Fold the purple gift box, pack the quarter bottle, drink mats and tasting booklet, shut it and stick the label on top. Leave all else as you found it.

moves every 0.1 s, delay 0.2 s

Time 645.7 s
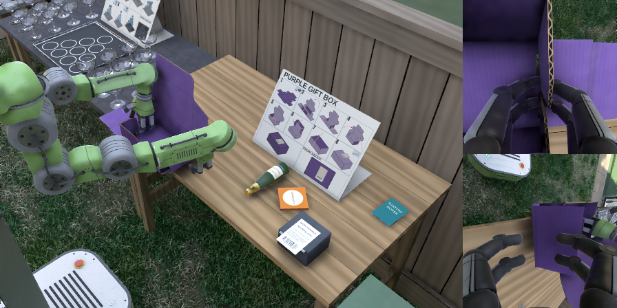C543 R464786551453575546449434555047t519469630i518531630m482531630r482469630e422732494 L411808614481598493435492576000t519509646i518495643m482495639r482508640e359731579

R486507516505501504500
R486504516504500503500
R486499517501500501500
R486496517499500499500
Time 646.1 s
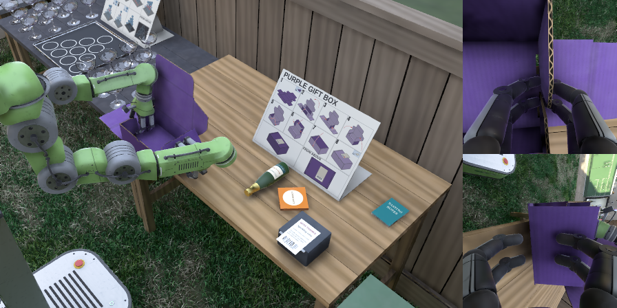C543 R459793557446564554457423547047t519469630i518531630m482530630r482469630e423736495 L411808614481598493435492576000t519509646i518495643m482495639r482508640e359731579

R485493517497500497500m500501501
R485494516495500495500
R485495517493500493500
R486496517492500493500
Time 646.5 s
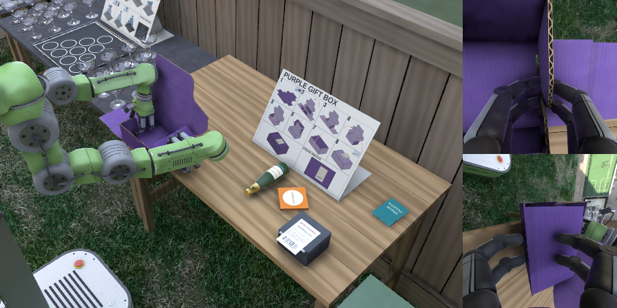C543 R453791563446565554456424547047t519469630i518531630m482531630r482469630e418737497 L411808614481598493435492576000t519509646i518495643m482495639r482508640e359731579

R488499515491500492500t500501500
R491502512489500491500
R494504508488500490500
R497505504487500488500t500500501i500499500r500501500
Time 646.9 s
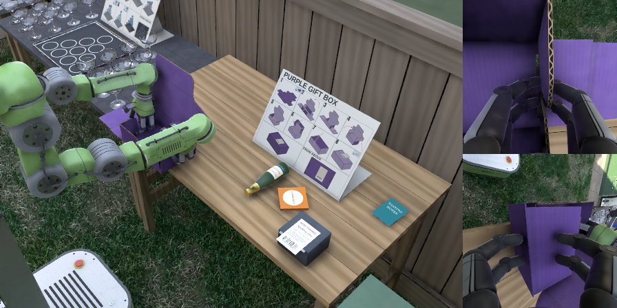C543 R447790569454576546448435556047t519468630i518531630m482531631r482469630e412737499 L411808614481598493435492576000t519509646i518495643m482495639r482508640e359731579

R498506503486500488500t500502500i500496499m500496499r500504499
R498507503486500488500i500495499m500495499r500505499
R499508503487500488500t500503499i500495499m500495498r500505499
R499511502487500488500t500503499i500496500m500496499r500505500
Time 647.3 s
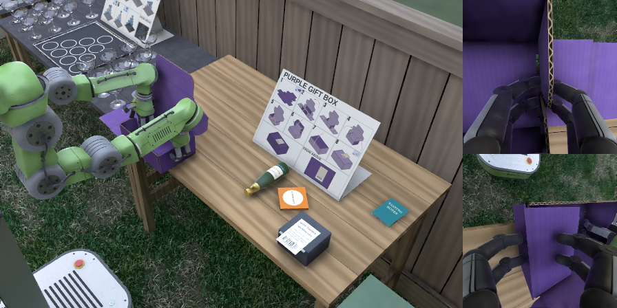C543 R446792571469590530439457566045t519469631i518530630m482531631r482470630e408737502 L411808614481598493435492576000t519509646i518495643m482495639r482508640e359731579

R500513502487500488500i500498500r500503500
R500515502487500488500t500501500i500500501m500500501r500501501
R499519501488500490500i500501501
R499521500490500492500t500499500i500502501m500502501
